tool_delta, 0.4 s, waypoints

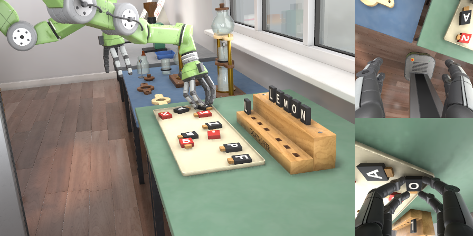R 60 434 1508, 22 93 -29, 80 0 61, 32, tips 19 -24 147, 18 25 146, -18 17 146, -18 -17 146. L -242 313 1598, 7 100 -2, 45 -5 -89, 126, tips 18 74 147, 18 -74 147, -18 -74 147, -18 74 147. Base. Camera 460, -2 31 95, 100 8 0

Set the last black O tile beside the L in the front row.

R495500486500500500483t500516495i500479493m500486494r500514494 L500500500 B500500500
